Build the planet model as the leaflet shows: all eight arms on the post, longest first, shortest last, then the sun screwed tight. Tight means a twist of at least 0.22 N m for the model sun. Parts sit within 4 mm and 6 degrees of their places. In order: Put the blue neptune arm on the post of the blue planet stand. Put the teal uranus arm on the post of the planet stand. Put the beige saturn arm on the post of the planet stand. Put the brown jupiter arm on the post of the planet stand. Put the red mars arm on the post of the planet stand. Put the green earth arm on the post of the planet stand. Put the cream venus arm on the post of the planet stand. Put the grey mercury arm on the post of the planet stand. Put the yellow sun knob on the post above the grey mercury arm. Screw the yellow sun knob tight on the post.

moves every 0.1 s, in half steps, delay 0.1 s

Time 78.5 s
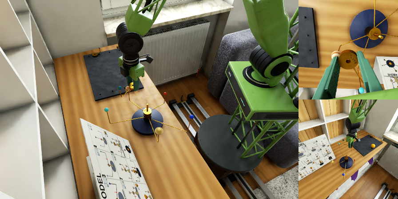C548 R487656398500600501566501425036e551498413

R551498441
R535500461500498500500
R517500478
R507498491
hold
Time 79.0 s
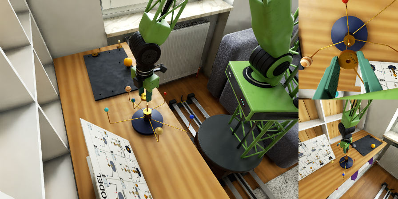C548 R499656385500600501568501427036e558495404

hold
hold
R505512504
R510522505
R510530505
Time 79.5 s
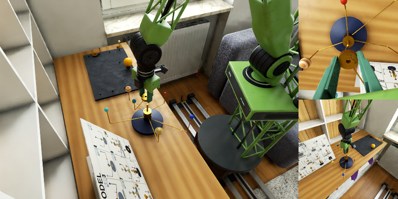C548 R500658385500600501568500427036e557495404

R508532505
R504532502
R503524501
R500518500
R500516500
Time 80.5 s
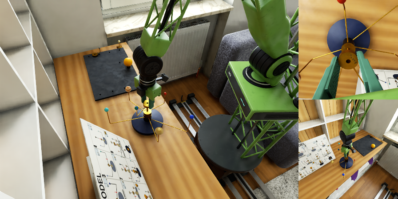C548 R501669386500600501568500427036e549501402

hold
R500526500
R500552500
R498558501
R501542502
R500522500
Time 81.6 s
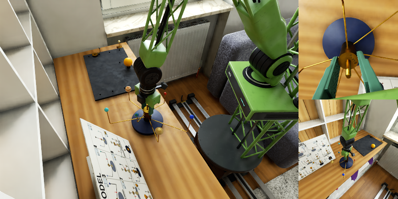C548 R501680386500600500568500427039e540509399

hold
R501496502
R500488500
R500474500
R500450500
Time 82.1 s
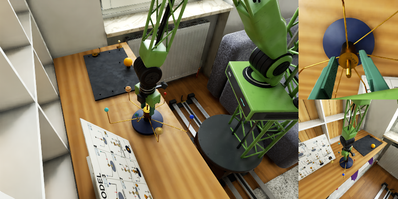C548 R501679386500600500568500427046e541508399

R500428500
R502418499
R500422500
R500442500
R500464500
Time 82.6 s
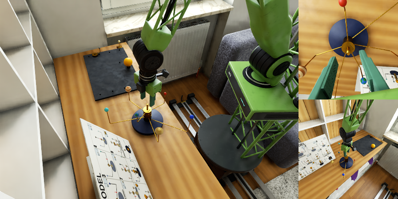C548 R501661386500600500568500427046e555497404

R500486500
hold
hold
hold
B500500499
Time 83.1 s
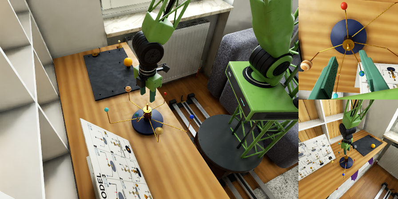C548 R501656386500600500568500427046e559494405

B500500490
B500500473
B500500456
B500500444
B500500440
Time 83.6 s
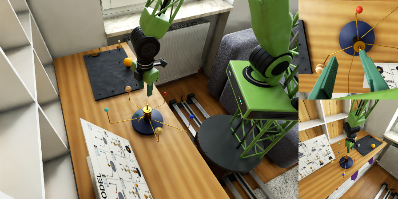C548 R499656394500600501564500423046e557494412

B500500444
B500500454
B500500470
B500500488
hold
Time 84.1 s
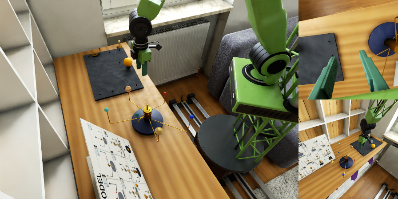C548 R494656427500600500547500412046e555494432

hold
hold
hold
R497500514
R491500531500502500500
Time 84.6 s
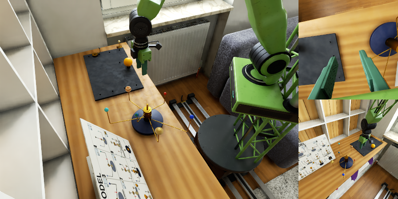C548 R494656429500600500547500412046e555494432

R482500555497508499500
R475500575497516499500
R472500594497524499500
R470500602496530500500
R468500606496534500500
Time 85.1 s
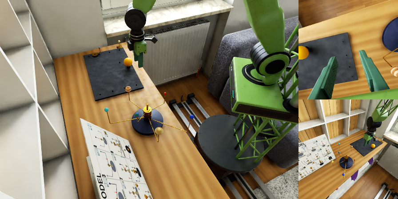C548 R490656443501600499539499408046e552496443

R468500606495534499500
R467500604496532500500
R468500606496532500500
R467500604496534500500
R467500604497534502500
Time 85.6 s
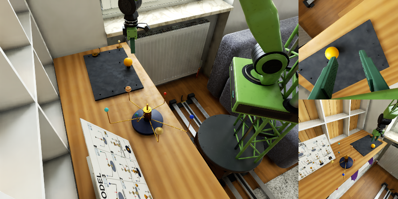C548 R481656471500600494509494401046e548501462

R468500606497534502500
R468502606495534503500
R466504607495532503500
R467504604497532502500
R465510605498534504500
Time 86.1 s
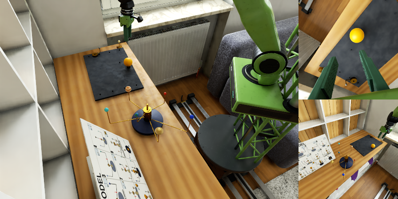C548 R472656503495599489474488404046e546507481

R465514605496534505500
R464520603496534505500
R460526601498534504500
R460538596498534504500
R462550588499532505500
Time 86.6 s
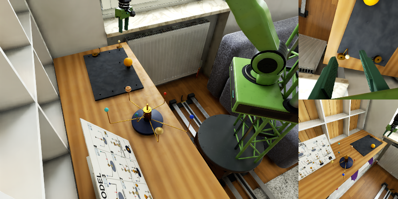C548 R462661532489599488445483418046e541518498

R466566567499528505500
R472572543498520504500
R480560521499512503500
R489538504
R496516498
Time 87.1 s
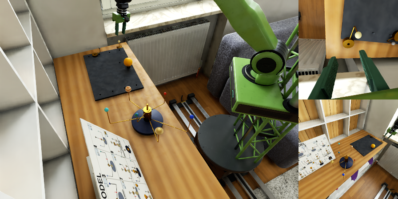C548 R454677548483598488429480432046e533533511

hold
hold
hold
hold
hold
R499512498
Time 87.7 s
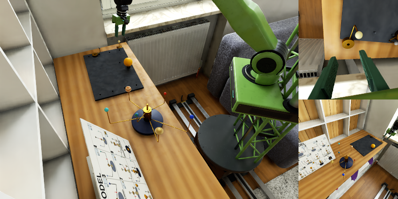C548 R453679547483598489429480433046e532534511

R495528496499500498500
R490554492500498496500
R487570489500498496500
R488570491498498497500
R491558493
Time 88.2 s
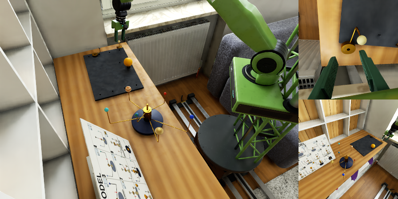C548 R451690546485598488429481432046e527541513

R495540496
R495528496
R499512498
hold
hold
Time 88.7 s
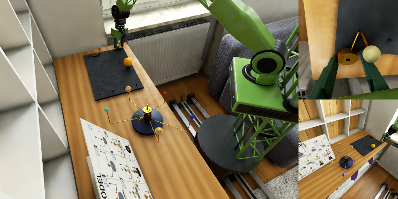C548 R450700545486598487429481432046e522549514

R500500500
R500500500500500500460
R500500500500500500460
R500500500500500500460
R500500500500500500490
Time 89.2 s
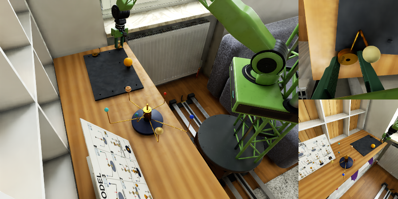C548 R450700545486598488429481432038e522548514

R500498500500500500490
R499488505500500500490
R496474509
R496446509502496499500
R498422504502490499500
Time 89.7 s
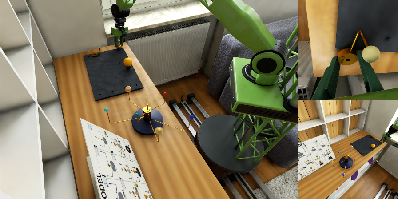C548 R449697546486598488429481432037e523547514

R502412492503480501500
R506418483504470502500
R508430474505464504500
R509440469505462504500
R511448463504462502500
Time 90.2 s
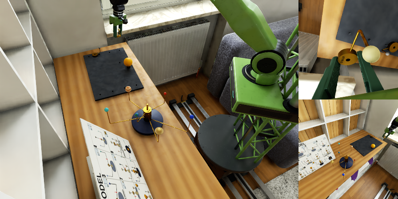C548 R450676543487598488446483418037e530534508

R512452458504464502500
R513456452505464504500
R516462449505462504500
R518468445503462505500
R519472442503464505500
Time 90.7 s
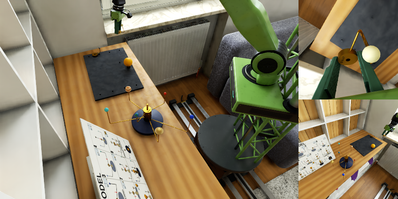C548 R454664531487598488479486403037e536522498

R519476442503464505500
R518480440502462503500
R520486439500462504500
R520488439501464506500
R521488438501464506500
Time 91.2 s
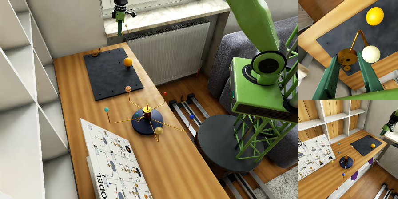C548 R459658515487598486515488402037e541514489

R520490437500462504500
R521494438499462505500
R521496438499464505500
R520498437499464505500
R520498437499462505500
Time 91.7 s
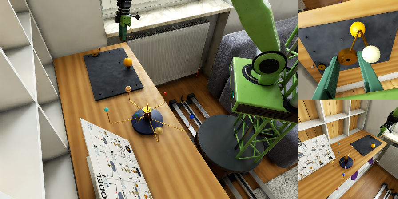C548 R464656497487597482549490413037e544508480

R521498438499462505500
R521498438497464507500
R521500438497464507500
R521500438496462505500
R521498438496462505500
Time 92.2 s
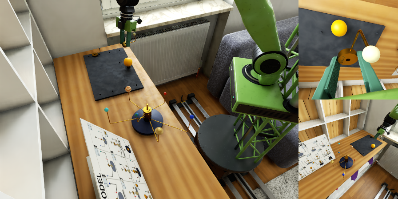C548 R470656480488596476576493436037e546504472

R521498438496464505500
R523498437496464505500
R521500438495464503500
R521500438495462503500
R522498440495462503500
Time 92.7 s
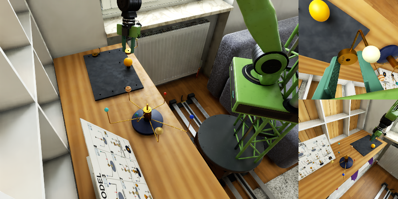C548 R476656463494595470594495466037e546502465

R522498440495464503500
R521500438495464503500
R521500438495462503500
R522498440494462501500
R524498439494464501500
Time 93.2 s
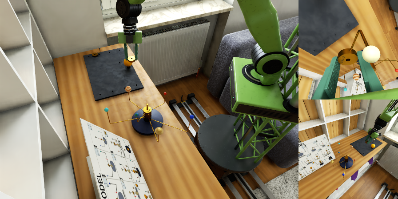C548 R481656448502594465600498498037e546502457

R523500437494464501500
R526498431493468500500
R525498429495474499500
R520498444496484500500
R512500462498494501500
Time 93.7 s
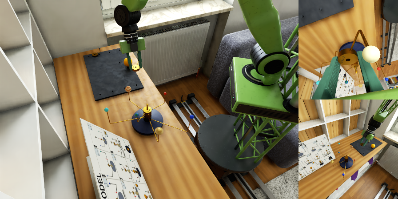C548 R488655430513592462595499530037e545501447

R507500484
R501498495
hold
hold
R500500500 B499501501
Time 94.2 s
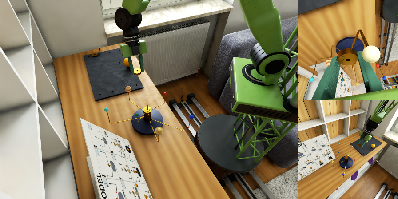C548 R490655423514591462594500535037e545501444

B494508506
B485519514
B476531522
B472538527
B474537526
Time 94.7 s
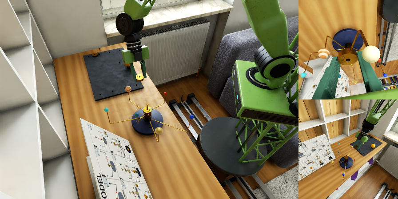C548 R493655412515591462593500537037e548501431

B480530521
B489517512
hold
hold
hold
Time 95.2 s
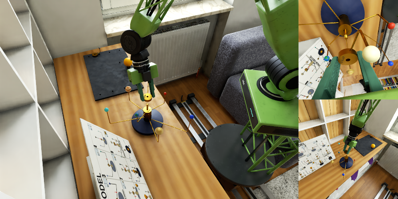C548 R502655382518592464590500544037e555501408

hold
hold
hold
R502510499
R503522501
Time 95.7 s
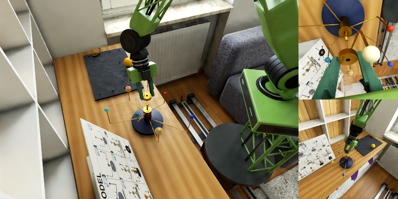C548 R502655383518591464590500544037e554501409

R503530501
R503532501
R500530500
R500524500
R500512500
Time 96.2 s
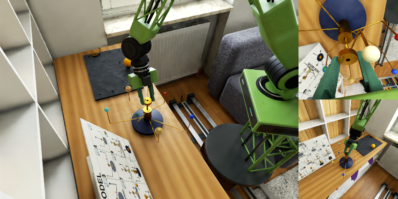C548 R502664383518591464590500544037e549505409

hold
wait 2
R501506502
R501512502
R498514501
R500512500
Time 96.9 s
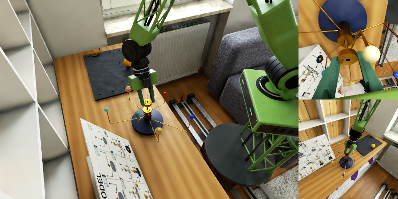C548 R502666383518591464590500544037e547507409

R500506500
R500502500
hold
hold
R500518500
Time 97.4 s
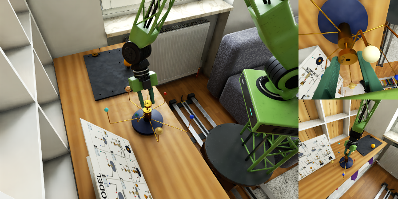C548 R502668383518591464590500544037e546508409

R500536500
R498542501
R500532500
R500516500
hold
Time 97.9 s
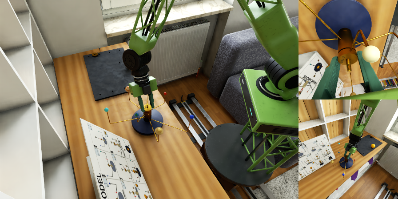C548 R502675383518591464590500544037e540513409

hold
R500502500500500500515
R500500500500500500509
hold
R500500500
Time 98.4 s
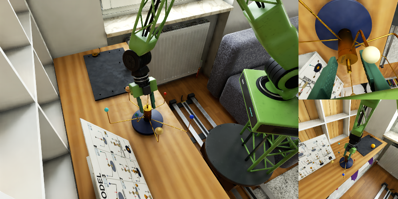C548 R502676383518591464590500544052e540513409

hold
hold
hold
R500500500500500500504
R500500500500500500514
hold
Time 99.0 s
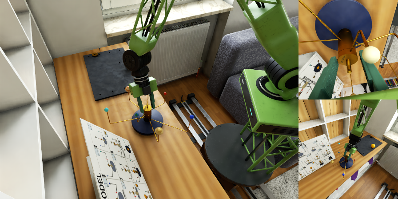C548 R502676383518591464590500544045e540513409

R500500500500500500496
hold
hold
hold
R500488500
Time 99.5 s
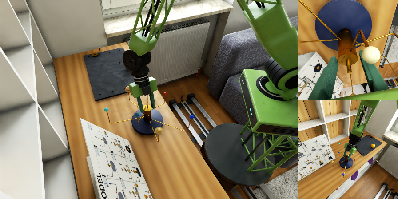C548 R502676383518591464590500544046e540513409

R500470500
R500444500
R495424508
R477428535501504502500
R457446565503508501500
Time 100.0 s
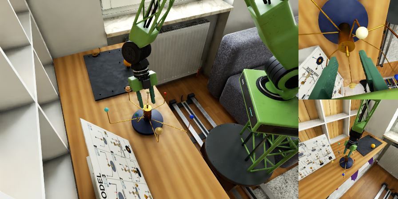C548 R502665384518592464590500544045e548506409

R443468583504514500500
R439480588507520503500
R436492592507524503500
R437498594508524502500
R437500594511524503500
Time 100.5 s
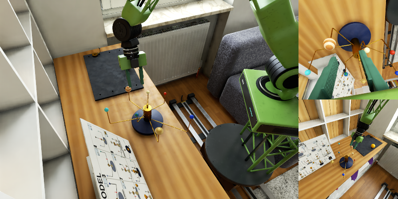C548 R487656405511593466595500530045e550505422

R436500592509524504500
R436502592508522502500
R437504594510522501500
R437500594510524501500
R437500594510524501500
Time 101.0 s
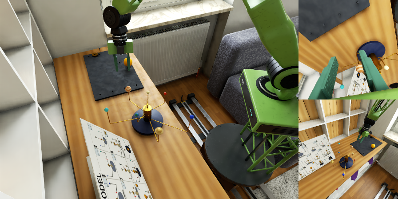C548 R470656431503596472600499509045e545510435

R437502594510524501500
R438502591510524501500
R436502592510524501500
R436502592509524499500
R437502594509524499500
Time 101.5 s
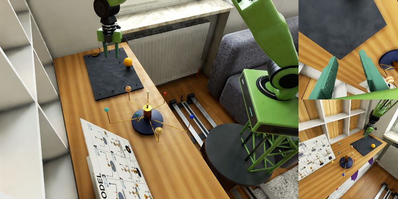C548 R453656457497598480599500486045e539518446

R439502593509522499500
R439504593509522499500
R438506591511524498500
R438510591510524497500
R438514591508524498500
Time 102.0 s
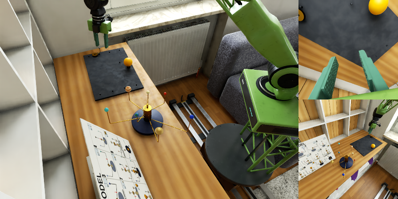C548 R436657483496599489593500464045e531531458

R438522591508524498500
R440526590510522497500
R441536584508522498500
R447548579508522498500
R457562565506516499500
